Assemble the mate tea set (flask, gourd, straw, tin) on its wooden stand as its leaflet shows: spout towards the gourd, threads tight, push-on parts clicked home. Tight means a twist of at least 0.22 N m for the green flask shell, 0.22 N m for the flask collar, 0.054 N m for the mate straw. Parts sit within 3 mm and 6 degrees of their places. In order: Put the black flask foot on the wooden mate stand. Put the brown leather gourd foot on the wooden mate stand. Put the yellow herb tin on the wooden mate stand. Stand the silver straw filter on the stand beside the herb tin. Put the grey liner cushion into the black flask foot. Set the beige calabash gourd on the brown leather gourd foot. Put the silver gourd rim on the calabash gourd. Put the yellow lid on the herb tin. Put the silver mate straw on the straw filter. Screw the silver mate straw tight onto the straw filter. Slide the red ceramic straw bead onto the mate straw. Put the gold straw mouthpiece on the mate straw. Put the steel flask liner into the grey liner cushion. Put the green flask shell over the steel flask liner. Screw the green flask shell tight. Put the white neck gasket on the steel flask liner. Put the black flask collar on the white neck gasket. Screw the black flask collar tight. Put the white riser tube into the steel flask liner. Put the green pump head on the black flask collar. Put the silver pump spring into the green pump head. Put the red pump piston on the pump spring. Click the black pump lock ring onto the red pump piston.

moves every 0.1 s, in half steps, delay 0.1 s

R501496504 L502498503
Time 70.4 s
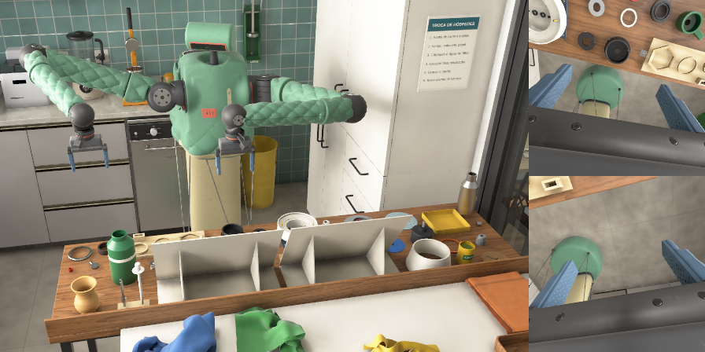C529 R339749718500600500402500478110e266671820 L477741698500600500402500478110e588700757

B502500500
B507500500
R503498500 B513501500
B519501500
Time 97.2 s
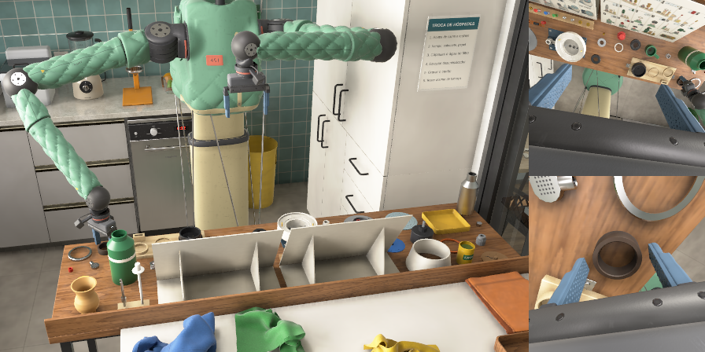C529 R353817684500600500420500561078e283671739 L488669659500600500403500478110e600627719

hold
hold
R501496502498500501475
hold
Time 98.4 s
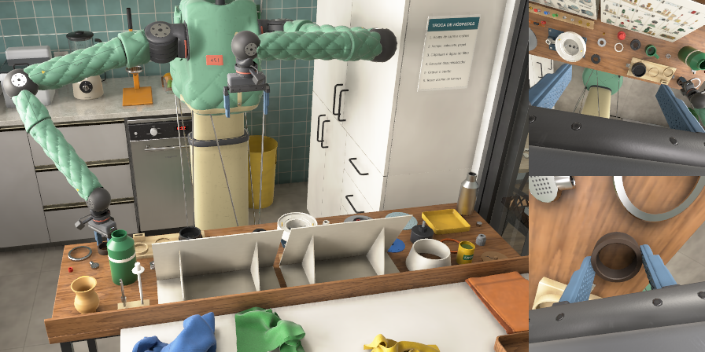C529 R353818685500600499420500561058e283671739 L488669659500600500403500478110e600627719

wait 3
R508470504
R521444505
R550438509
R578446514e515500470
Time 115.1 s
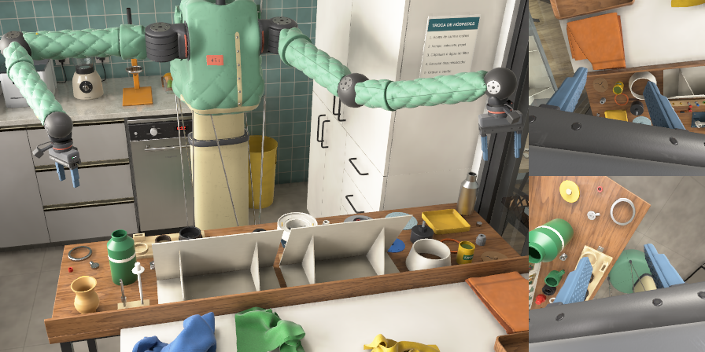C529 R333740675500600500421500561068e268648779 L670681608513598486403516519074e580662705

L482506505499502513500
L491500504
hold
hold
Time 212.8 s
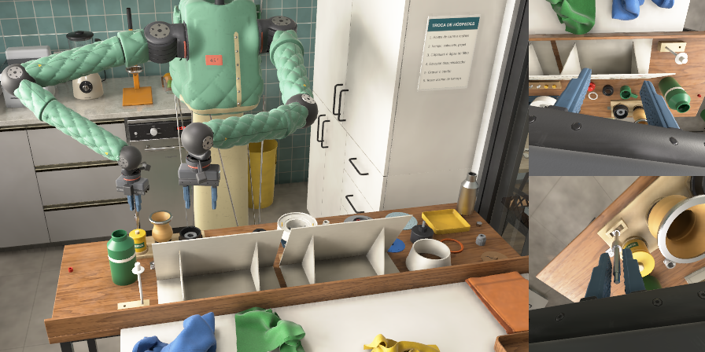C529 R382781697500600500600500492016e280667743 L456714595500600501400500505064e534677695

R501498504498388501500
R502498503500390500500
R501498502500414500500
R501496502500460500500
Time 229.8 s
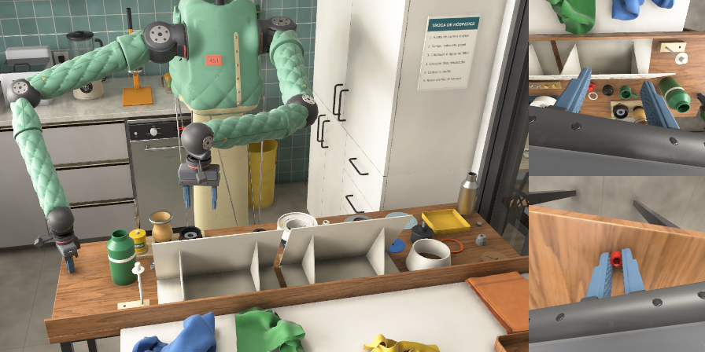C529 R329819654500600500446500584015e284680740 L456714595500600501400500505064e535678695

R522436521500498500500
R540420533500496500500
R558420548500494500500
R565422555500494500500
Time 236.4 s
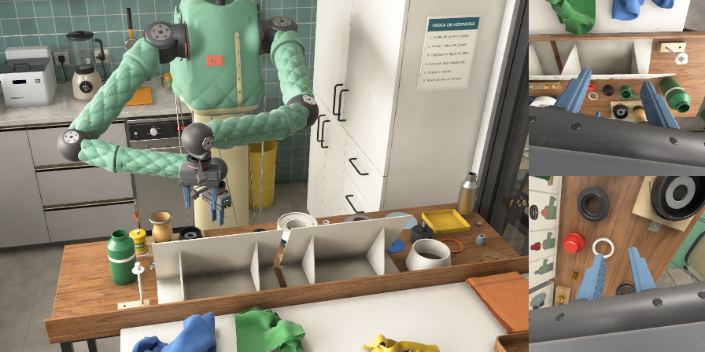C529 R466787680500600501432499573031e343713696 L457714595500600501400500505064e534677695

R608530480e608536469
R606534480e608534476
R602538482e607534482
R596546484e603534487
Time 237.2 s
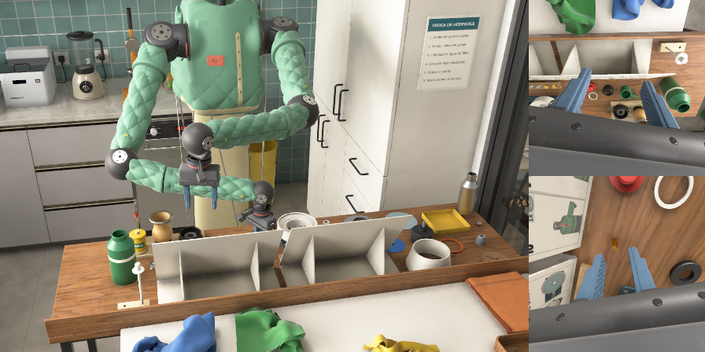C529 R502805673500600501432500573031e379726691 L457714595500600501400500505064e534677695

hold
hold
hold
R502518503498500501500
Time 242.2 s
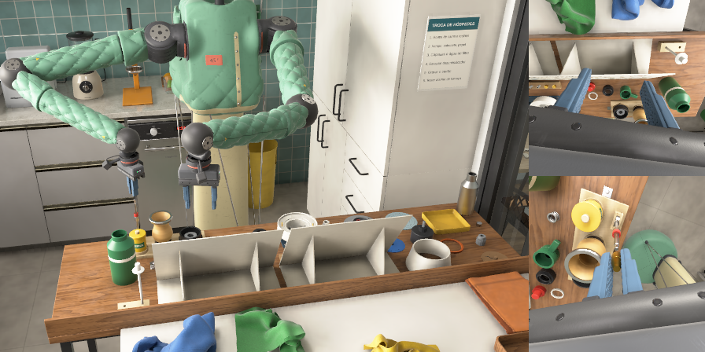C529 R382764697500600500432500573012e277664750 L456714595500600500400500505064e534677695

R503522500
R501522502
R501516502
R501516504
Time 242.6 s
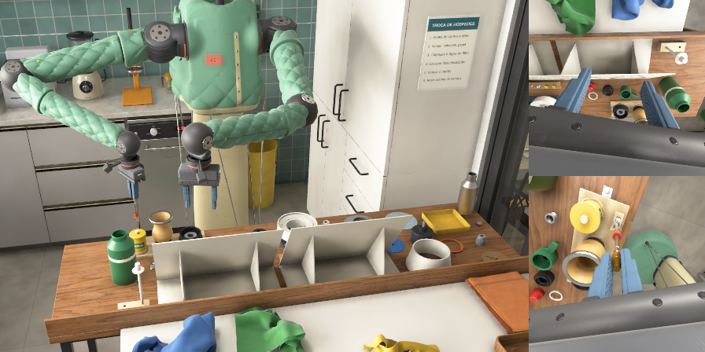C529 R382769697500600500432500573012e277666749 L456715595500600501400500505064e534677695

R502518503
R502516503
R501516504
R501514504
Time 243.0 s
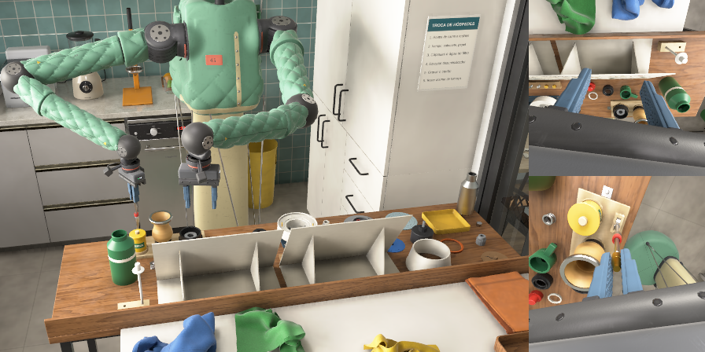C529 R383771697500600500432500573012e278668748 L457714595500600500400500505064e534677695

hold
R501504502
hold
hold
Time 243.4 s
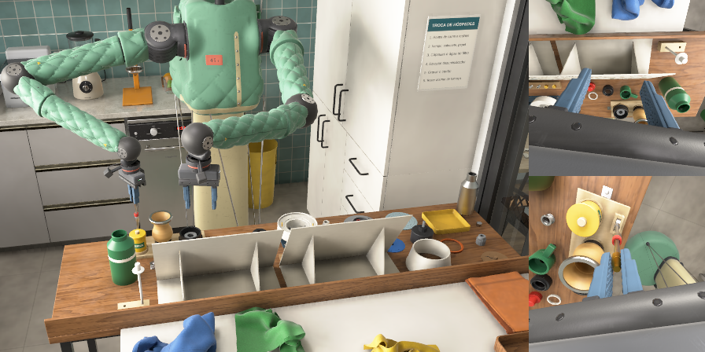C529 R382773697500600500432500573012e278668748 L456715595500600501400500505064e534677695

R501500504
R501496504500500500510
R501496504500500500509
R502496503
hold
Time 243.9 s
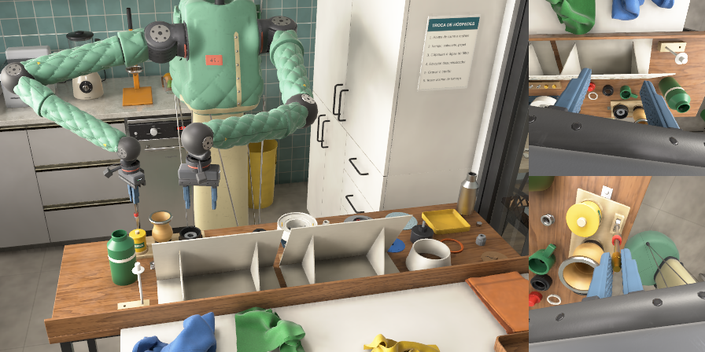C529 R382773697500600500432500573021e278668748 L456715595500600501400500505064e534677695

hold
hold
R502470503 L529492499500496500500
R500444503 L558488492500494500500
R490436500 L587500485500490500500
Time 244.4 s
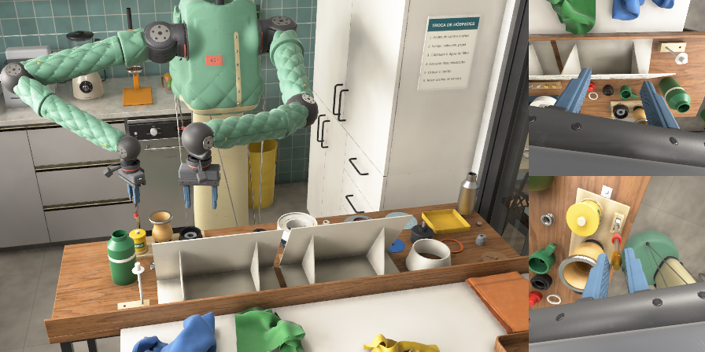C529 R382769697500600500432500573021e277665750 L460714594500600501400500503064e538677695

R473446497 L599516485500488500494
R445464492 L607528482500488500500
R421480485 L604530481498488501500e527504503
R413500483 L601532481498488501500
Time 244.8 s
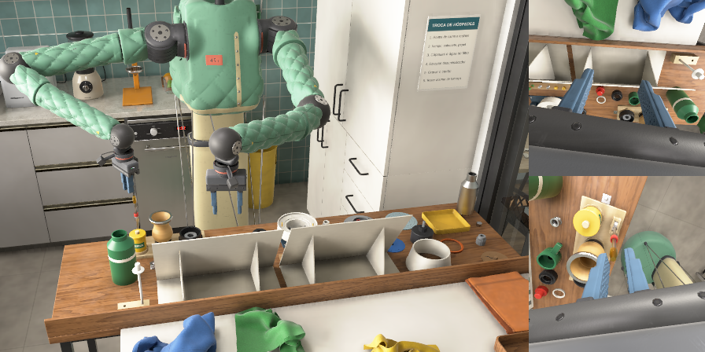C529 R374759696500600500432500573021e273656759 L481718590500600501400500495058e549680698

R418512484 L602532482500488500500
R442522490 L604536481500488500500
R472526495 L601536481499488498500
R490518500 L607540482499488498500
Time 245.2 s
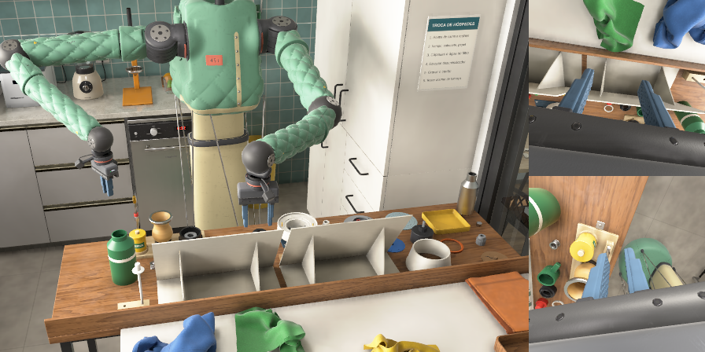C529 R359763692500600500432500573021e271651764 L503726585500600500401500486058e558683701

L602540482498488501500e504498499
L599542485498488501500
L588542487500490500500
L565542491500492500500
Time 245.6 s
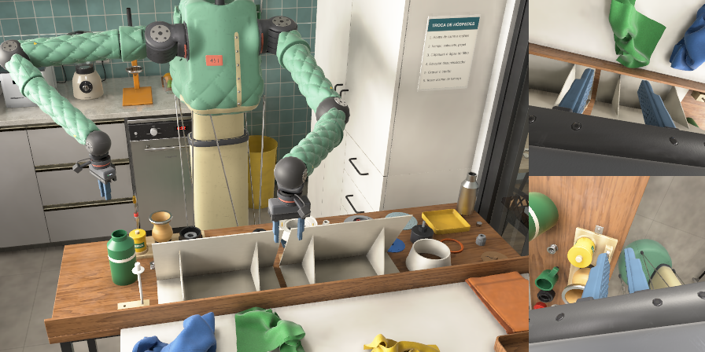C529 R358765692500600500432500573021e271651765 L524736580500600500403500477058e563684703

L540534494499494498500
L517518500499496498500
L505504504
hold
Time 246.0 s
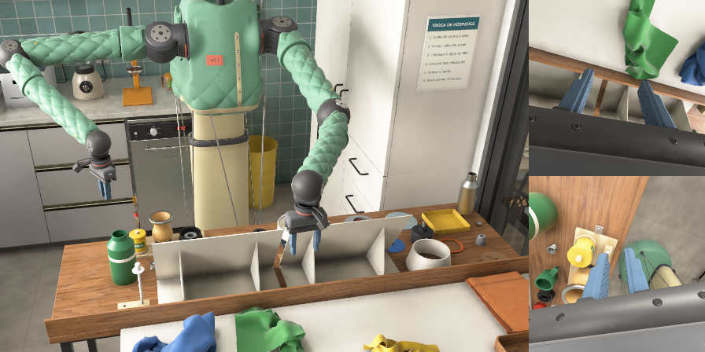C529 R358765692500600500432500573021e271651765 L531742579500600500404500473058e563685703

hold
hold
hold
hold
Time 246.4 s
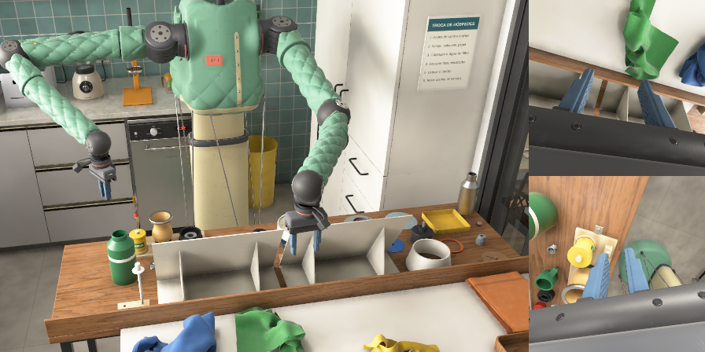C529 R358765692500600500432500573021e271651764 L532742579500600500404500473058e563685703

L501494502498500501500
L502488499
L504480495496500501500
L504474492494500499500e462494488
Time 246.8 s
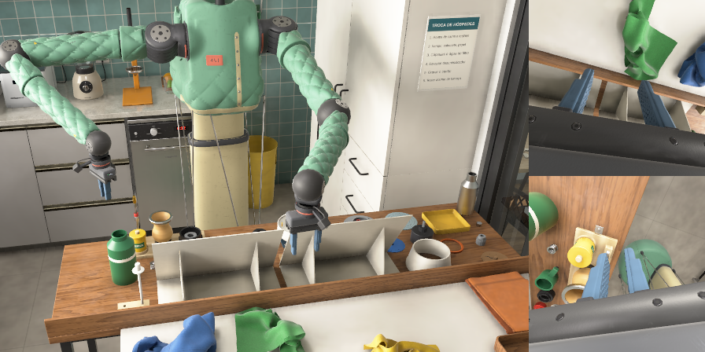C529 R358765692500600500432500573021e271651765 L531740578500600499404499473058e563685703

L509468489493498500500e461496486
L508464487493498500500e458494485
L513458484490498500500e461492483
L513454481490496500500e458492485
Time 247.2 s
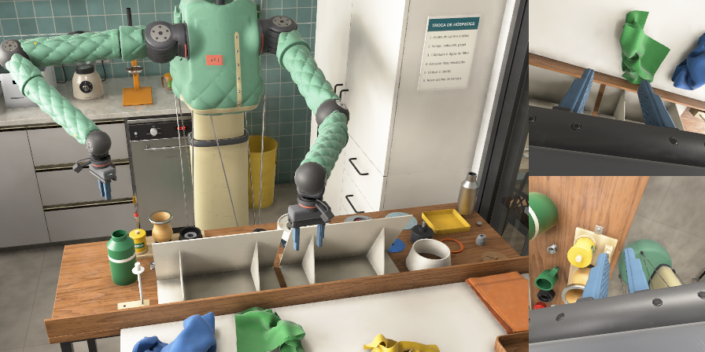C529 R358765692500600500432500573021e271651764 L533733574500600493404498472058e562686703

L521450481488496501500e461492483
L525444480488494501500e462486485
L535444480487494499500e462488485
L540442480487492499500e461486486
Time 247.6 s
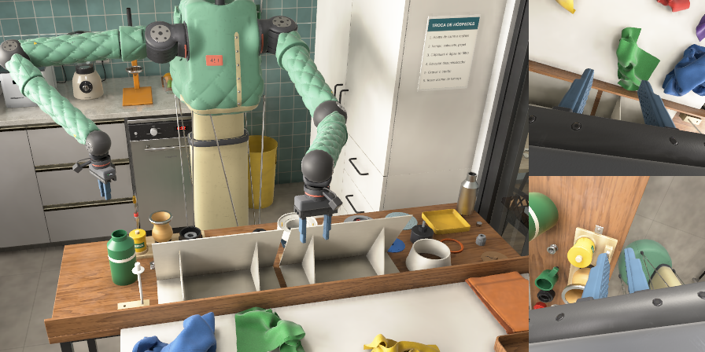C529 R358765692500600500432500573021e271651765 L539722569500599485405495469058e559686702

L543448485488490501500e462488485
L551446486488488501500e465486485
L561452489489488498500e469486487
L566456493492488499500e466482487
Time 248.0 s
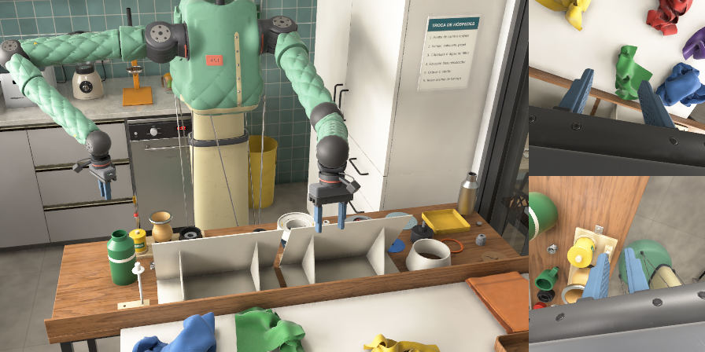C529 R358765692500600500432500573021e271651765 L549712565501597477408492462058e557688702

L572460498492486499500e468484486
L574468505493484500500e472486488
L582476509496482501500e473482489
L584488515497482500500e478484489
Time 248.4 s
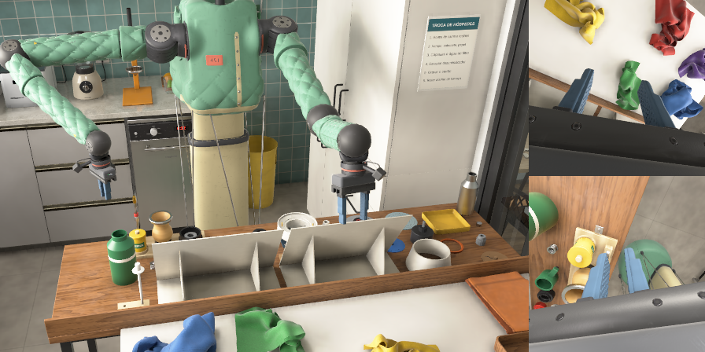C529 R358765692500600500432500573021e271651765 L566705565503596473413489452058e553689702

L583498520500482500500e479484490
L586506525500480500500e481488491
L584514529503480500500e484484491
L581522536506482501500e487484492
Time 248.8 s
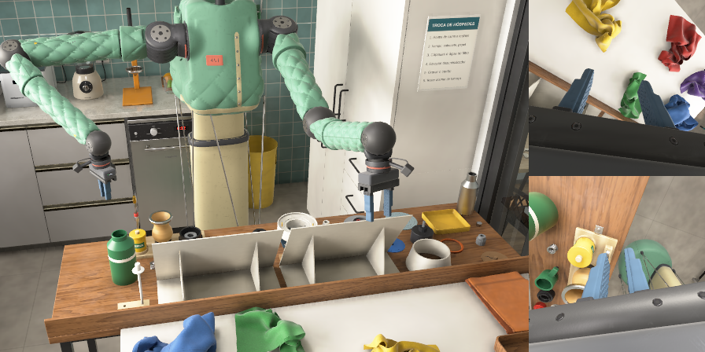C529 R358765692500600500432500573021e271651765 L583707569506596474421489440058e551692702

L577530541507482503500e490486492
L569538542508484501500e491486494
L565544545509484503500e494486495
L558546545509486503500e497486495
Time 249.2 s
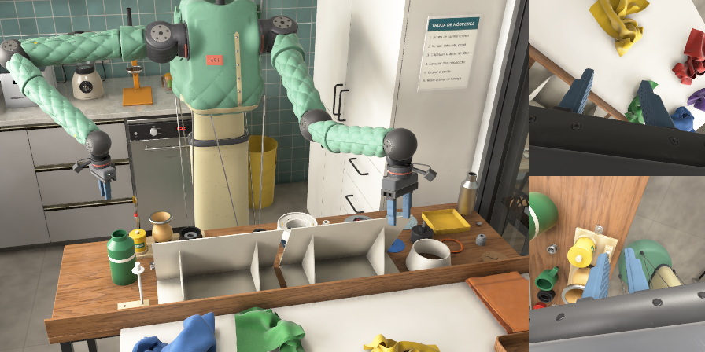C529 R358765692500600500432500573021e271651765 L599716578506598481429490430058e548694702

L550550548511486502500e498488494
L545550547511488502500e499488496
L539550546512488504500e505486497
L533546543511490505500e507486495
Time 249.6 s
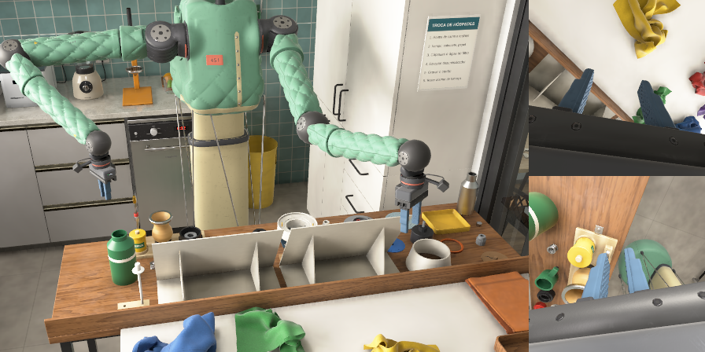C529 R358765692500600500432500573021e271651765 L608728587504599489436494424058e545696702

L527546542509492503500e504490495
L520542540509494503500e508490497
L517536535509494503500e510486498
L513530530508494501500e512486496
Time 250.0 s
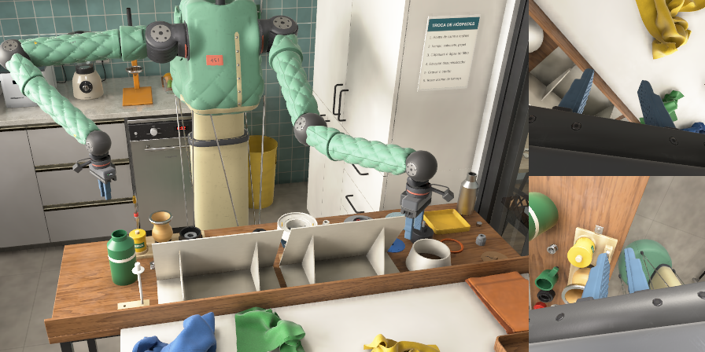C529 R358765692500600500432500573021e271651765 L613737594501600496440497420058e543698702

L510524525506496501500e514488495
L508516519506498501500e517486500
L505510514e518486497
L504504509
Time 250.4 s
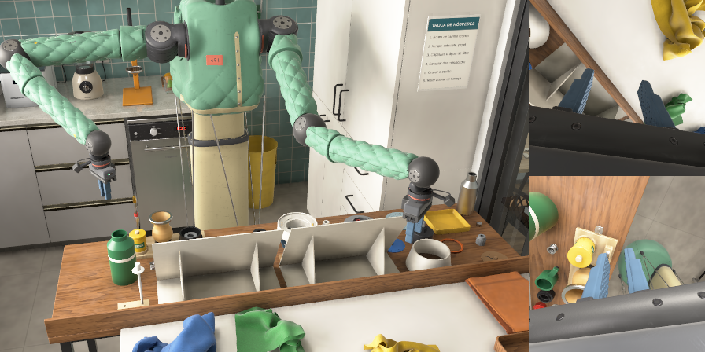C529 R358765692500600500432500573021e271651765 L614742598500600500442500419058e543699703

hold
hold
hold
L517486527
L532478553
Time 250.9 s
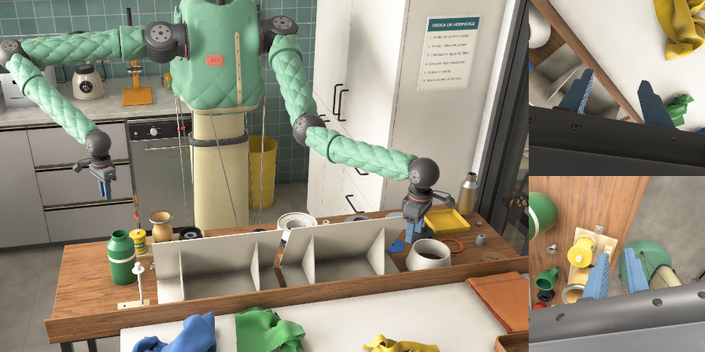C529 R358765692500600500432500573021e271651765 L615742598500600500442500419058e542700703

L548484576
L557494589
L564504599
L564508599
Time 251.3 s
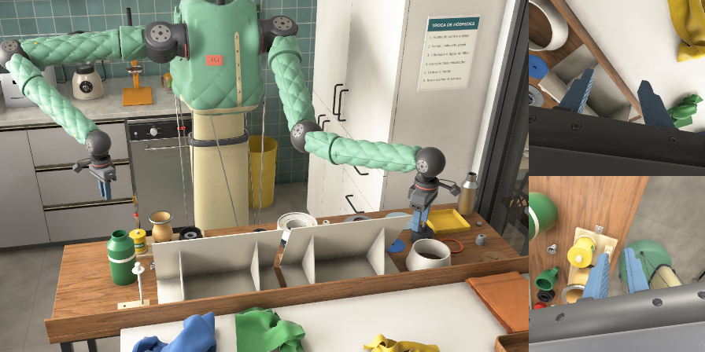C529 R358765692500600500432500573021e271651765 L625739615500600499442500419058e542711708

L562512596e520536522
L562514593e520532522
L562514596
L562512596
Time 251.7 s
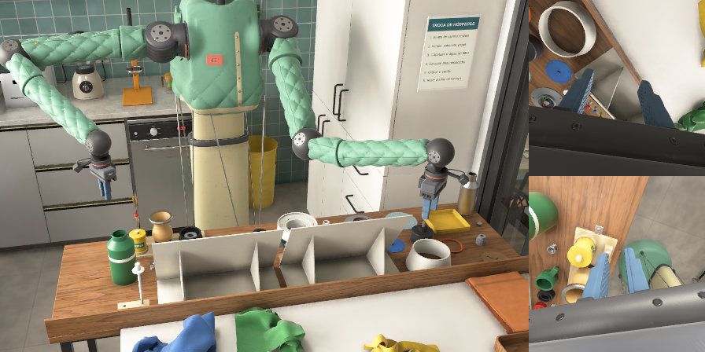C529 R358765692500600500432500573021e271652764 L638742634500600499442500419058e544720714

L563514597
L562514596
L562514596501502502500
L561512594e533520526
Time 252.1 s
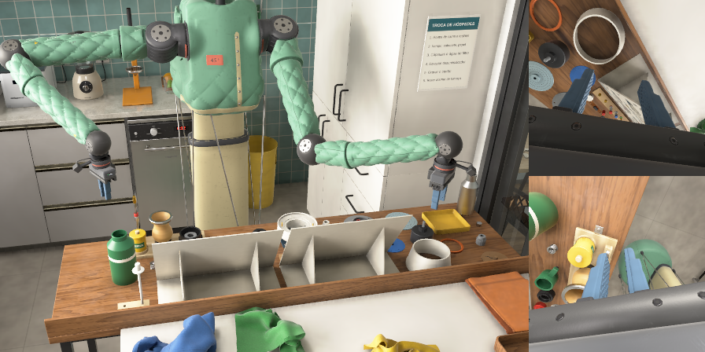C529 R358765692500600500432500573021e271652765 L651746655500600500441500419058e550728721

L565512596e519502506
L561514594e502480486
L560512592e499466474
L560512592e507462475
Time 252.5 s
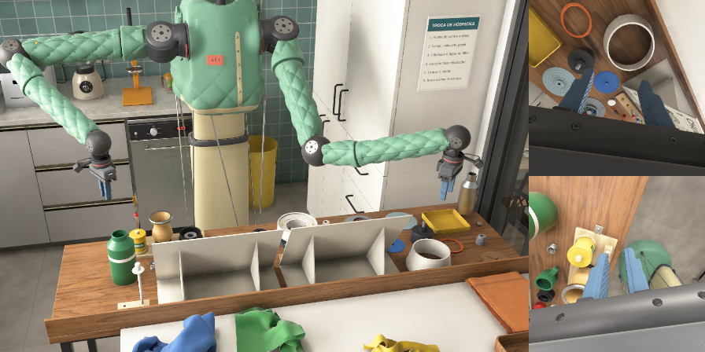C529 R358764692500600500432500573021e271652764 L664749675499600499441499419058e552726720

L559514595e524484496
L563514597e539504517
L566516598e548518530
L565512596e548512527
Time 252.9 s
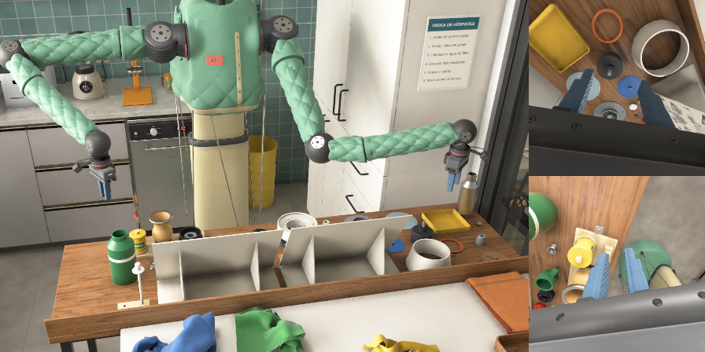C529 R358765692500600500432500573021e271652764 L677752694500600500441499420058e560726722

L563512597502502499500e542492512
L560512592e542490512
L561512594e552500525
L560514592
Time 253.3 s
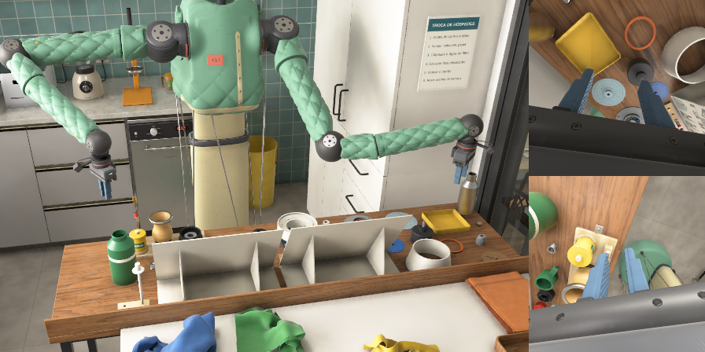C529 R358765692500600500432500573021e271652764 L690755715500600500440500420058e570726727

L561514594
L564516599
L563516597
L561518594
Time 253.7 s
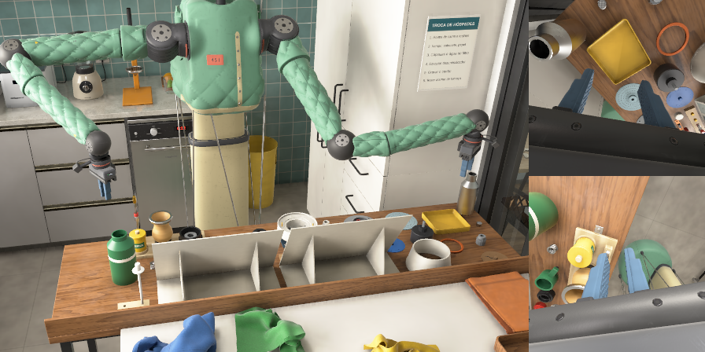C529 R358765692500600500432500573021e271651764 L703759734500600500440500420058e582729737

L557524589
L554526581
L540530565e538504534
L525528543e522502521
